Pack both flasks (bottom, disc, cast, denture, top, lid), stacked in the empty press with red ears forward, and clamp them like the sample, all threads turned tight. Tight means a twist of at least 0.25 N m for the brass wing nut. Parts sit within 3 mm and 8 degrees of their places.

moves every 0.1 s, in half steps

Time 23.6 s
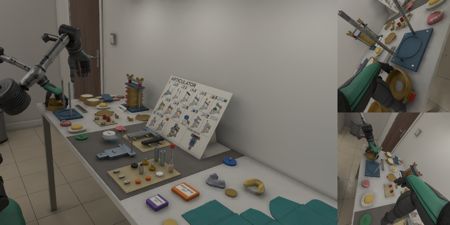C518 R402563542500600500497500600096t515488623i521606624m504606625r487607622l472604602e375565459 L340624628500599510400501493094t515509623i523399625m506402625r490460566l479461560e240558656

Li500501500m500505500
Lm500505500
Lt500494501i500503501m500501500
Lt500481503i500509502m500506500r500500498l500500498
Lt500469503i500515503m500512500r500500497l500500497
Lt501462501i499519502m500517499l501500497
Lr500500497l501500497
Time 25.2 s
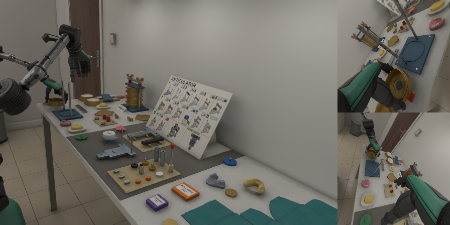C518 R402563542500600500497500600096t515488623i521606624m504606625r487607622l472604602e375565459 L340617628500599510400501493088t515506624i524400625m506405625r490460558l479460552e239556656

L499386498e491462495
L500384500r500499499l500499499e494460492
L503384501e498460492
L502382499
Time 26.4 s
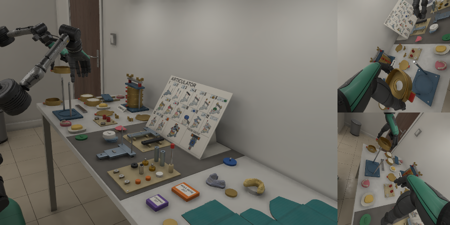C518 R402563542500600500497500600096t515488623i521606624m504606625r487607622l472604602e375565459 L361565608499599510400500493088t515506624i524400625m506405625r490457556l478458551e262531646

L548550452
L525588474t502465500i498520502
L509608491e516530510
L501610497e510530511
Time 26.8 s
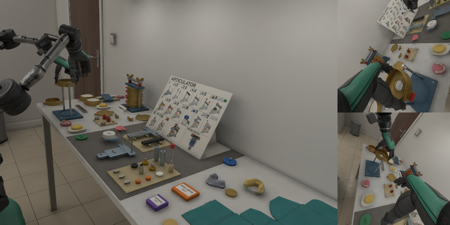C518 R402563542500600500497500600096t515488623i521606624m504606625r487607622l472604602e375565459 L367584603499599510400500493088t516505624i523400625m506405625r490457556l478458551e271534644

L496608500e508532512
L496608500e512540512
L497604499e518542509
L497598499e518538505
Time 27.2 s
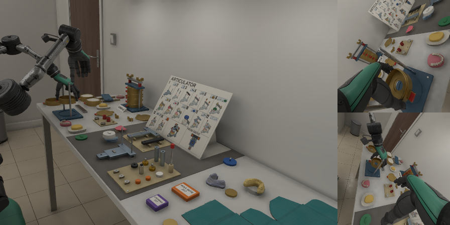C518 R402563542500600500497500600096t515488623i521606624m504606625r487607622l472604602e375566459 L366607603500599510400500493088t516506624i523400625m506405625r490457556l478458551e274542647

L497570499
L497544499
L499524498
L500512500
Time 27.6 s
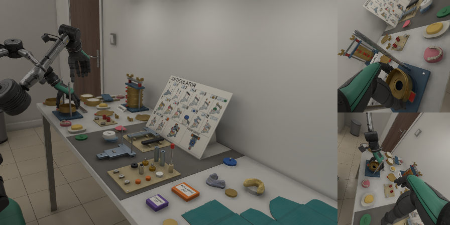C518 R402563542500600500497500600096t515488623i521606624m504606625r487607622l472604602e375565459 L366616603500600510400501493088t516506624i523400625m506405625r490457556l478458551e276547647

L497506499t500465500
L497502499
hold
L500498500
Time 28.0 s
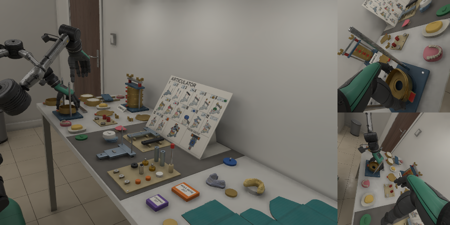C518 R402563542500600500497500600096t515488623i521606624m504606625r487607622l472604602e375565459 L366618603500600510400501493088t516506624i523400625m506405625r490457556l478458551e276548647

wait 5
L499494498
hold
L497494499
hold
hold
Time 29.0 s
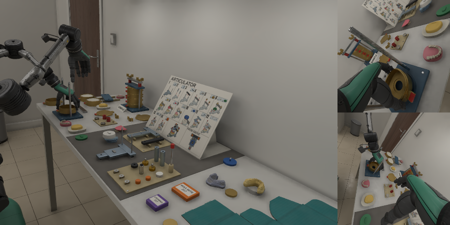C518 R402563542500600500497500600096t515488623i521606624m504606625r487607622l472604602e375565459 L366618603500600510400501493088t515505624i523400625m506405625r490457556l478458551e276548647

L499496498
L498498496503498501500m501517498
L498504496t499466500
L498508496
